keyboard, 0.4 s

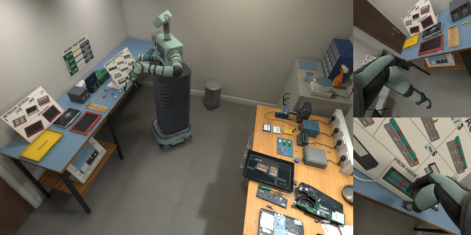R -477 1328 2138, 0 100 -1, -83 0 56, 22, tips 13 22 105, 20 57 106, 6 57 105. L -390 1065 1443, 0 100 -1, 91 0 42, 81, tips 13 10 103, 18 -89 104, 3 -89 105. Base. Camera 1413, -1 70 72, 100 2 0

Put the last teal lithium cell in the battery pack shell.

R> a1 s3 L> a2 f2 s4 B 75 65 1.7
